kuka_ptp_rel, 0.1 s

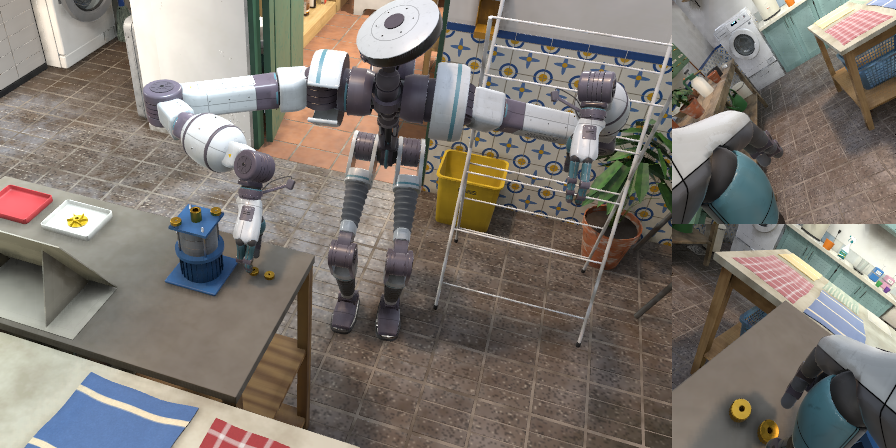R joints 122 70 -87 128 56 -73 65, 678 -281 52, 0 0 -100, 100 -5 0, 22, tips 21 28 153, 23 88 155, 8 54 92. L joints -7 69 88 132 92 -98 21, 416 527 258, 0 0 -100, -100 0 0, 119, tips 21 14 152, 30 -130 154, 6 -130 154. Torso joints 294. Base. Camera 1956 128 1253, -77 -11 -63, -17 98 4

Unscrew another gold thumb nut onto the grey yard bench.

R: PTP_REL {A1 1.50, A2 0.94, A3 1.12, A4 -0.44, A5 3.20, A6 0.30, A7 -3.85}
R: GRIP(22.2)
